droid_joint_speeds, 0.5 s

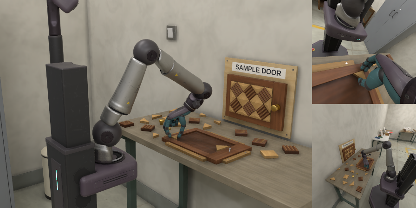R joints 31 27 23 98 12 90 -147, 393 -28 833, -3 3 -100, -71 70 5, 27, tips 15 26 124, 24 68 125, 6 68 125, -10 41 61, -21 40 55. Torso joints 494. Base. Camera -620 -1150 1377, 61 75 -26, 78 -63 0

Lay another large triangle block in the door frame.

[0.01, -0.09, 0.01, -0.05, 0.06, 0.12, 0.08, 0.56, 0.000, -0.022, 0.000, 0.000, 0.022, 0.000, 0.001, 0.023, 0.000, 0.000, 0.001, 0.007, -0.001, -0.001, 0.006, 0.000, 0.000, 0.000, 0.000]
